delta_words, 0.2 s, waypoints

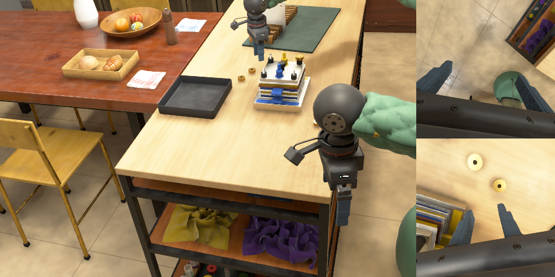R 89 836 1603, -1 100 0, -25 0 97, 42. L 165 666 649, 0 100 0, 0 0 100, 110. Base. Camera 927, -8 60 80, 99 13 0

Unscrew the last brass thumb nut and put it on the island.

R right 30 up 38 near 30 cw 8 tipright 1 L right 0 tipaway 0 B500500500
